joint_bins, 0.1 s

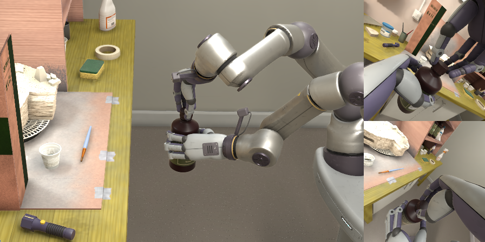R joints -35 49 58 -49 104 118, 564 -110 208, 0 -1 -100, 13 -99 1, 25, tips 18 30 137, 24 70 138, 5 72 138, -13 65 134. L joints -31 40 117 -3 -40 62, 564 -115 129, 19 -92 -34, -98 -20 0, 63, tips 16 -11 137, 26 -89 138, 6 -91 138, -16 -93 133. Camera 921 1193 1021, -22 -82 -53, -97 23 4

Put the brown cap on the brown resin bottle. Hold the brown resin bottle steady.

128 126 133 127 124 126 63 128 128 128 128 128 128 128 128 128 128 129 128 128 128 128 128 128 128 114 129 127 127 128 128 128 128 128 128 128 128 128
